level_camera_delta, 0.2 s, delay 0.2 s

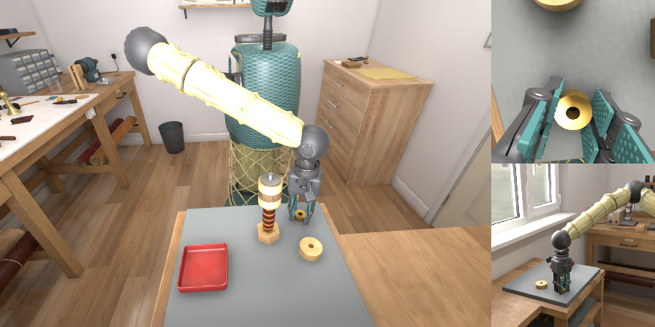R 149 502 477, 1 100 -1, -93 1 36, 29. Camera 549, -1 56 83, 100 2 0

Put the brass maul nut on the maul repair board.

R499501500500500500517
